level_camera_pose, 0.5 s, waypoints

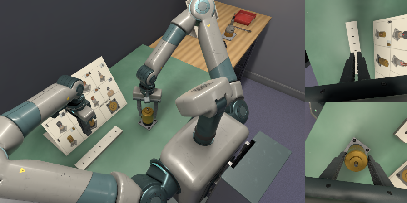R -18 865 694, 0 100 0, -99 0 14, 65. L -269 765 518, 0 100 0, -81 0 59, 7. Camera 1802, 1 74 67, 100 -1 0
R495716424500600500401500514065 L433691379500600500419500559007

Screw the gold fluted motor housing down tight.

R500689428500600500401500514065 L433691379500600500419500559009
